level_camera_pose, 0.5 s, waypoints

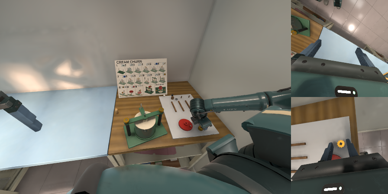R 337 502 327, 49 87 11, 22 0 -98, 41. L -323 208 108, 0 100 0, -91 0 -42, 110. Base. Camera 1409, 0 66 75, 100 0 0
R584625332549587511522500402041 L419552277500600500409500458110 B500500500

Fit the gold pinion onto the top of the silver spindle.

R584632331
